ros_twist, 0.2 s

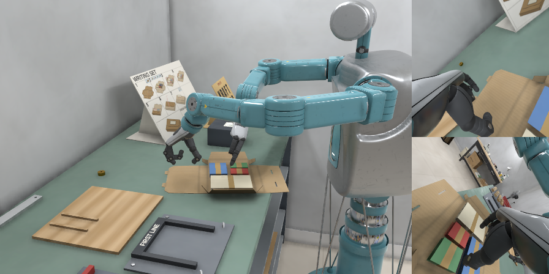R 476 147 61, 25 9 -97, -4 100 8, 49, tips 15 3 124, 15 90 125, 6 44 74. L 624 230 64, -17 -5 -98, -98 13 17, 37, tips 15 -11 112, 15 -83 114, 6 -44 74. Base. Camera 336 1349 583, 18 -92 -35, -98 -19 -1

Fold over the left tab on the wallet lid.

right_twist: {linear: {x: -0.114, y: 0.001, z: -0.021}, angular: {x: -0.22, y: -0.36, z: 0.46}}
right_gripper: {position: 0.049}
right_thumb: {thumb_x: 0.000, thumb_y: 0.000, thumb_z: 0.000}
right_index: {index_x: 0.000, index_y: 0.000, index_z: 0.000}
right_middle: {middle_x: 0.000, middle_y: 0.000, middle_z: 0.000}
left_twist: {linear: {x: 0.049, y: -0.028, z: -0.031}, angular: {x: 0.24, y: 0.25, z: 0.43}}
left_gripper: {position: 0.037}
left_thumb: {thumb_x: 0.000, thumb_y: 0.000, thumb_z: 0.000}
left_index: {index_x: 0.000, index_y: 0.000, index_z: 0.000}
left_middle: {middle_x: 0.000, middle_y: 0.000, middle_z: 0.000}
cmd_vel: {linear: {x: 0.000, y: 0.000}, angular: {z: 0.00}}
